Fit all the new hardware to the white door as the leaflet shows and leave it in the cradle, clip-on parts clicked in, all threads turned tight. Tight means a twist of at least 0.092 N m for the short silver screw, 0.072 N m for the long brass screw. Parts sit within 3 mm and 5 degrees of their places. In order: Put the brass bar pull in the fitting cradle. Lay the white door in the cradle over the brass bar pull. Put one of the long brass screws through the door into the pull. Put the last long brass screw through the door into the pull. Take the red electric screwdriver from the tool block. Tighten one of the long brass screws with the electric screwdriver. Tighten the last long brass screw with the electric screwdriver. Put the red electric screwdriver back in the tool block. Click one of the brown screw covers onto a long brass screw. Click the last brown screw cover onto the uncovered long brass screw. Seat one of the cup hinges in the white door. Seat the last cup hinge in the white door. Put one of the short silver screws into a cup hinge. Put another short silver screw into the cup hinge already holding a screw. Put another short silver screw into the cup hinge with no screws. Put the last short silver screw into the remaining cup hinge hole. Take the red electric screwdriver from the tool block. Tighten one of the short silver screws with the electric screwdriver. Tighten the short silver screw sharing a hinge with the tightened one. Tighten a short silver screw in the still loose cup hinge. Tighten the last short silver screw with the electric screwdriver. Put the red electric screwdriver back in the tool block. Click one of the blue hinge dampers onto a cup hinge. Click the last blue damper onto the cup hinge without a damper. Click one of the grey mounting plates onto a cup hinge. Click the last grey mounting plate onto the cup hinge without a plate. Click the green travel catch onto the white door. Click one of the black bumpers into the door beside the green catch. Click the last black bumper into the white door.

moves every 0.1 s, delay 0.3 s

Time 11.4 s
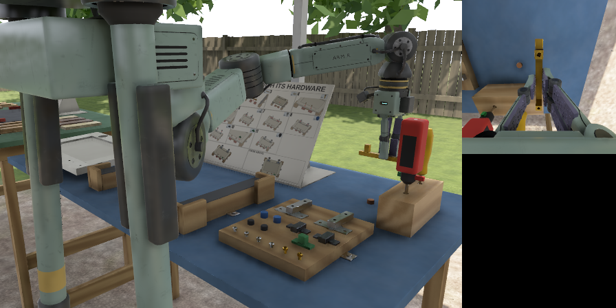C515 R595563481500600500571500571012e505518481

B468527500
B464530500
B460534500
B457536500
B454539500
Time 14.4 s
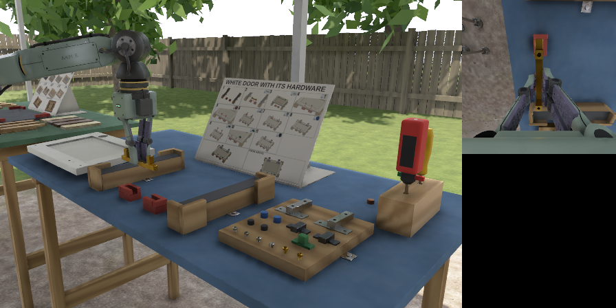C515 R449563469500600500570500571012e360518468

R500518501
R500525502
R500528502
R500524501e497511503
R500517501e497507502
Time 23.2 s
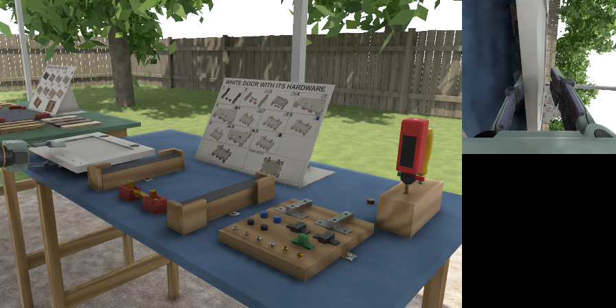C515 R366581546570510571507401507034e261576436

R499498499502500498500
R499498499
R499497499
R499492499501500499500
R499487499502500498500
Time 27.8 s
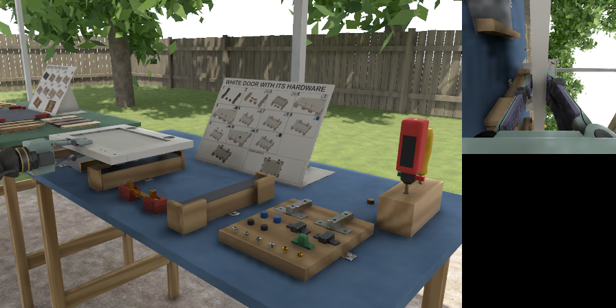C515 R403569511570497571498400498020e300579400

B503457500
B503458500
B502459501
B502460501
B502461500
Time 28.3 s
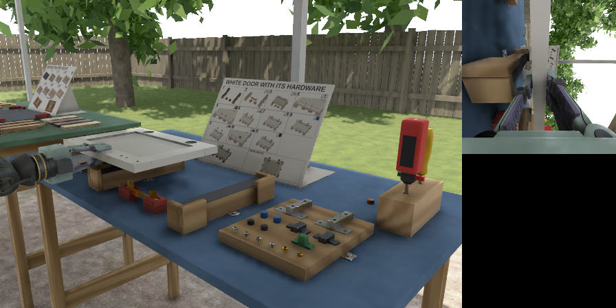C515 R421569495570497571498400498020e318579384

B502463500
B501467500
B501469500
B501471500
B502474501
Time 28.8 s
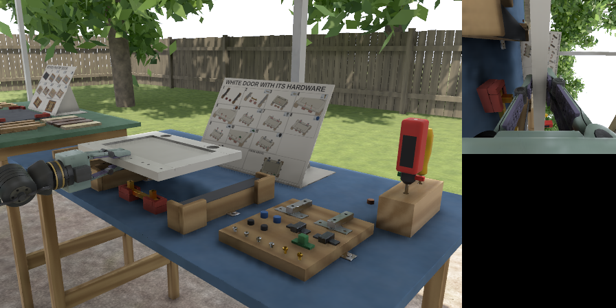C515 R436569481570497572498400498020e333579370

R500498500 B502477501
B501481500
B500485500
B500488500
B501492500
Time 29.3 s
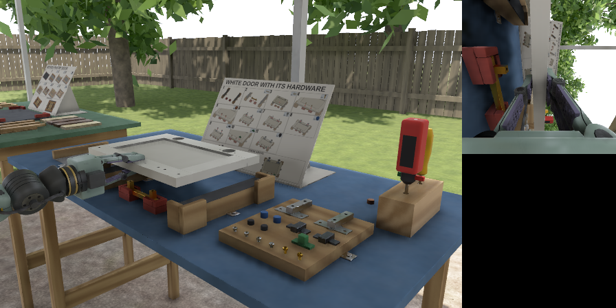C515 R446569473570497572498400498020e343579361

B501496500
hold
hold
hold
hold
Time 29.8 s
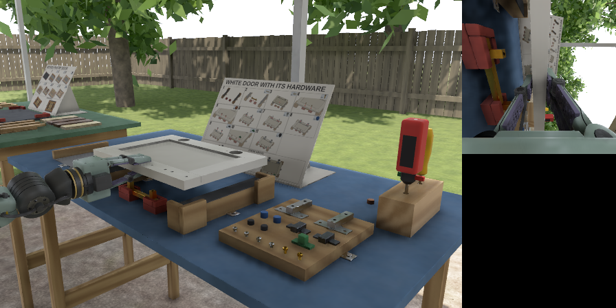C515 R449569470570497572498400498020e346579358

R500500499501500499500
R500501497499500501500
R500501497499500502500
R500500498500500501500
hold
R500498499
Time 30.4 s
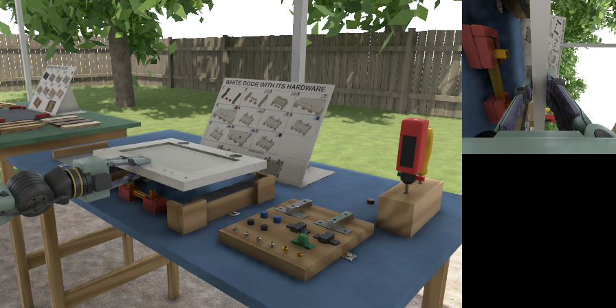C515 R449570469570502572501400501020e345576359

hold
hold
R499497500502500498500
hold
hold
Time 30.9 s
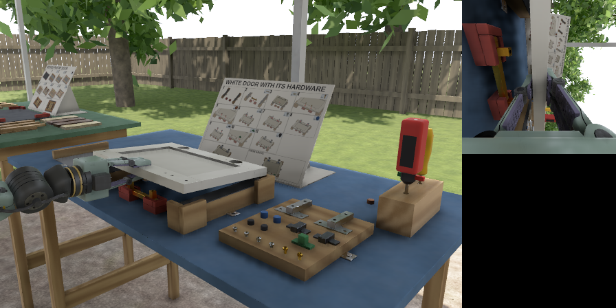C515 R449570469569505572504400503020e344575359

hold
R500498499
R500500499503500497500
R500501500
R499502500
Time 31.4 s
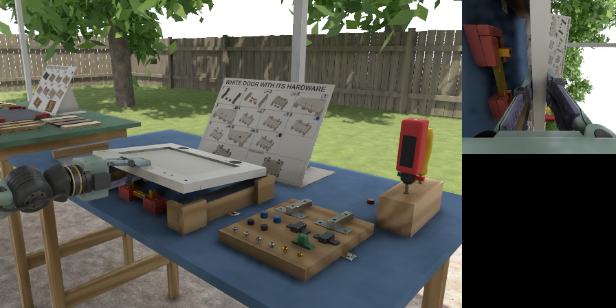C515 R448570469569505572504400503020e344575359

R499502500
R499503500
R500504500
R500504500
R499503500
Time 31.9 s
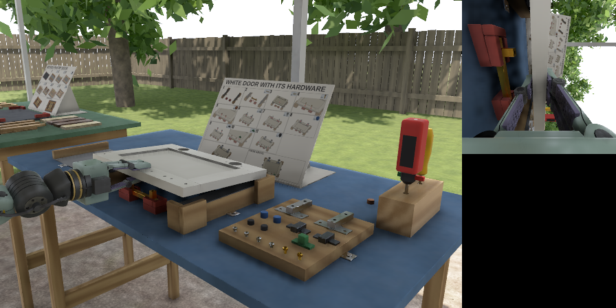C515 R448572469570503572503400502020e345576359

R499501500
R500502501
R502501502
R502501502
R501502501
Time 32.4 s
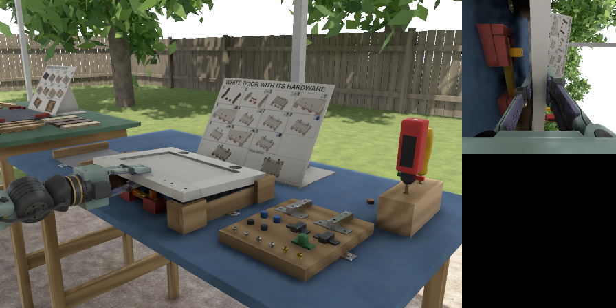C515 R448575469570503572502400502020e345578358

R501503500502500498500
R501504500
R501504500502500498500
R501504500
R501504500501500499500
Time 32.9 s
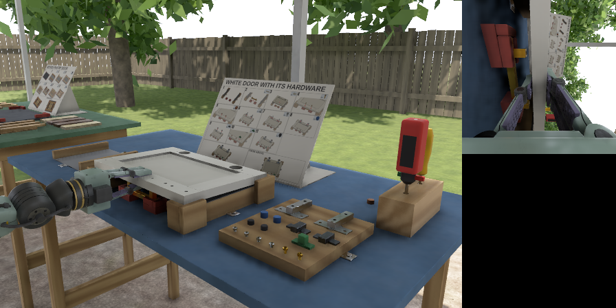C515 R449577469570500572501400500020e346580357

R500504500501500499500
R500504500501500499500
hold
hold
hold
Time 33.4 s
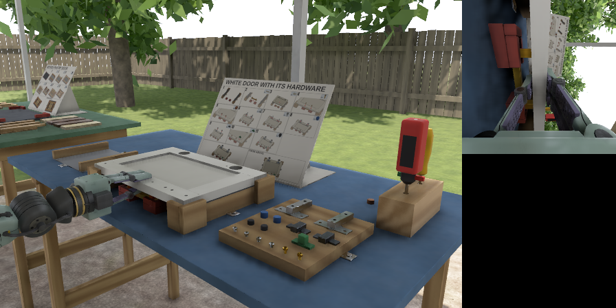C515 R449579469570497572498400498020e347583357

R500501500498500502510
R500500499498501502509
hold
R499500499
R496500496
R492500491
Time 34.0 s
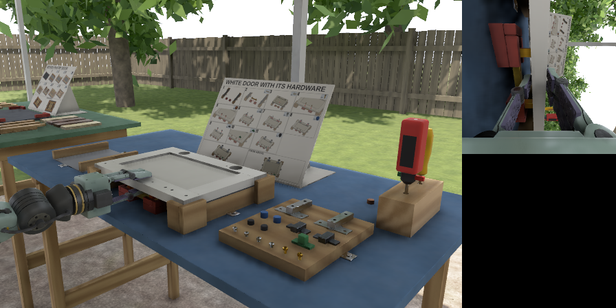C515 R449578469570500571500400500029e346580357

R487499487
R484500484
R481500482
R483500480499500500491
R496499480497500503500
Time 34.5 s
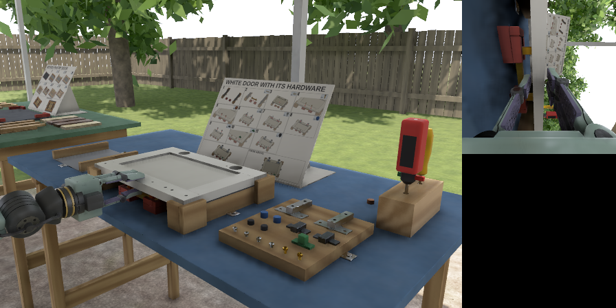C515 R443579464570500571500400499029e341579351

R512498480494500506500
R523497476491500509500e502502501
R529496470488501511500e504501508
R532496467487501512500e506495517
R533496467487500513500e507487526
